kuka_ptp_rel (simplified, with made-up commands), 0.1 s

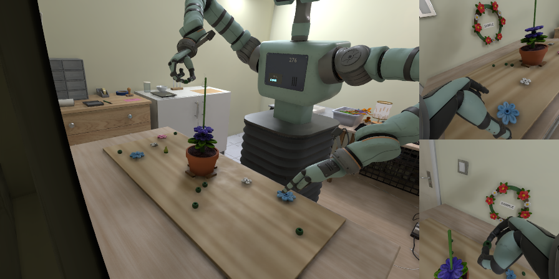R joints 134 53 -125 107 -105 22 -84, 534 -30 1105, -3 49 -87, 100 6 0, 5, tips 15 25 90, 15 50 92, 6 37 55. L joints 39 97 -68 119 104 -9 20, 399 310 884, -7 -50 -87, -99 14 0, 53, tips 13 5 105, 13 -84 105, 5 -37 62. Torso joints 260. Camera 901 557 1207, -58 -72 -37, -79 61 5

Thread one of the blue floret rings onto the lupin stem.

R: PTP_REL {A1 1.00, A2 -0.59, A3 1.32, A4 -0.13, A5 2.62, A6 1.16, A7 -2.33}
R: GRIP(0.0)
L: PTP_REL {A1 -0.09, A2 -0.05, A3 0.12, A4 -0.09, A5 0.29, A6 -0.07, A7 -0.27}
L: GRIP(53.2)
